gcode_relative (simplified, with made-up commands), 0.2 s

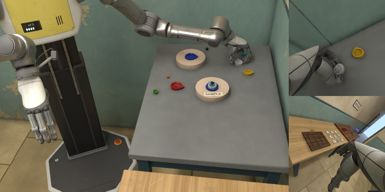R 560 -46 316, 0 0 -100, 100 0 0, 104, tips 9 -10 133, 25 112 135, 7 113 135, -11 113 131. L 151 850 16, 0 0 -100, -15 -99 0, 41, tips 14 -21 134, 26 -78 135, 7 -78 135, -11 -43 71. Base. Camera 1315 80 984, -74 17 -65, 30 95 -9

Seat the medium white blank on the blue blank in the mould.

T2 G91 G1 X0.1 Y0.1 Z0.9 A0.0 B0.0 C0.0 S21.1
T2 M100 (index) 0.0 2.0 -0.1
T2 M100 (middle) 0.0 1.7 0.0
